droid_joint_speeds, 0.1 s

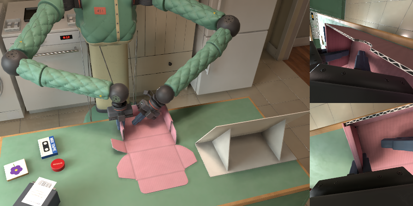R joints 79 27 -90 93 79 -85 63, 799 -13 28, 0 0 -100, -7 100 0, 9. L joints 87 43 -111 102 118 -31 40, 770 59 18, 5 -71 -71, -5 70 -71, 0. Torso joints 721. Base. Camera 1851 -88 1092, -74 17 -66, 20 98 3

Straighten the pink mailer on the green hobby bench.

[0.00, 0.00, 0.01, -0.01, 0.03, -0.01, 0.00, 0.76, 0.00, 0.00, 0.00, 0.00, 0.00, 0.00, 0.00, 1.00, 0.000, 0.000, 0.000, 0.00]
